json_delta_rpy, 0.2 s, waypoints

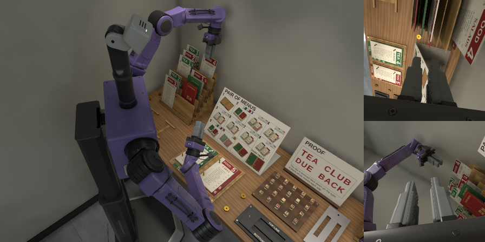R 360 45 280, 44 73 52, 63 15 -76, 22. L 514 416 410, -19 -17 -97, 87 42 -25, 13. Base. Camera 67 -757 1177, 17 68 -72, 97 -24 0

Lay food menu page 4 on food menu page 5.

{"right": {"position": {"x": 0.0, "y": 0.1, "z": 0.0}}, "left": {"position": {"x": 23.3, "y": 53.8, "z": -8.8}, "rotation": {"roll": 8.8, "pitch": -10.4, "yaw": -0.3}}}
